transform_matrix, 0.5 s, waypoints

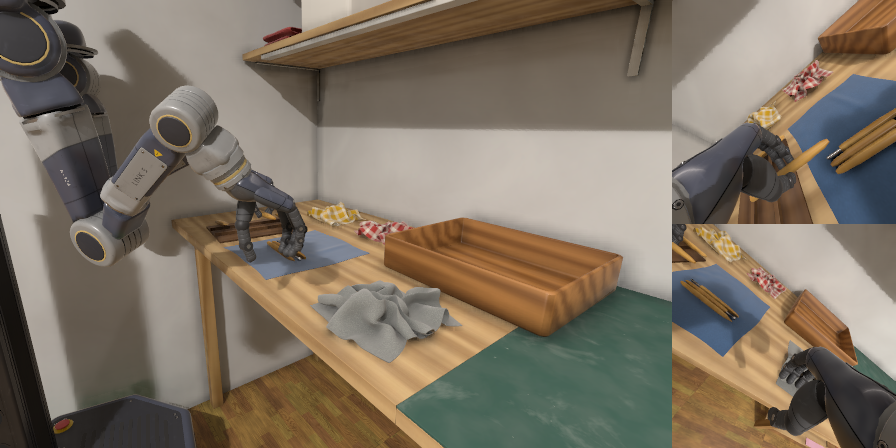R 384 -341 869, 0 0 -100, 99 14 0, 44, tips 15 18 124, 21 76 125, 4 76 125, -12 77 122, -28 79 109. L 490 54 838, 14 1 -99, -99 -7 -14, 10, tips 15 -33 124, 23 -58 125, 6 -57 126, -10 -43 56, -22 -42 51. Base. Camera 226 -893 1070, 44 86 -27, 89 -46 1
right matrix: -0.142 0.990 -0.001 0.384 0.990 0.142 -0.001 -0.341 -0.001 -0.001 -1.000 0.869; gripper: 0.044; thumb: 0.015 0.018 0.124; index: 0.021 0.076 0.125; middle: 0.004 0.076 0.125; ring: -0.012 0.077 0.122; little: -0.028 0.079 0.109
left matrix: 0.067 -0.988 0.138 0.490 -0.998 -0.067 0.008 0.054 0.001 -0.138 -0.990 0.838; gripper: 0.010; thumb: 0.015 -0.033 0.124; index: 0.023 -0.058 0.125; middle: 0.006 -0.057 0.126; ring: -0.010 -0.043 0.056; little: -0.022 -0.042 0.051
base: 0.000 0.000 0.000

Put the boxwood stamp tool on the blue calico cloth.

right matrix: -0.140 0.990 0.000 0.384 0.990 0.140 -0.001 -0.341 -0.001 0.000 -1.000 0.869; middle: 0.004 0.077 0.125
left matrix: 0.084 -0.986 0.144 0.504 -0.996 -0.083 0.007 -0.037 0.005 -0.144 -0.990 0.826; gripper: 0.000; thumb: 0.016 -0.048 0.119; index: 0.023 -0.051 0.123; middle: 0.006 -0.049 0.122; little: -0.022 -0.041 0.052
